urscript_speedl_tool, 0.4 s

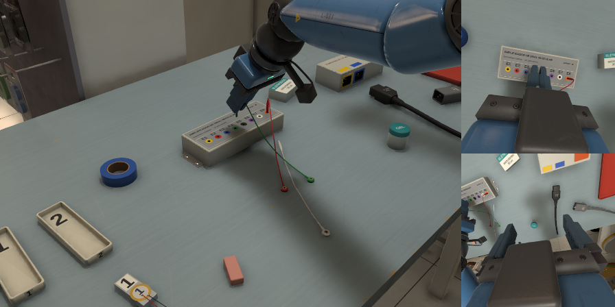R 268 201 889, 0 100 0, 81 0 58, 94. L 10 395 747, -37 84 40, 73 0 68, 4. Camera 486, 0 56 83, 100 0 0

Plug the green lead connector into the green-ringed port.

speedl(in_tool([0.000, 0.000, 0.000, 0.00, 0.00, 0.00]), a=5) # right
rq_move(0) # right
speedl(in_tool([-0.018, -0.005, 0.027, 0.00, 0.00, 0.00]), a=5) # left
rq_move(255) # left
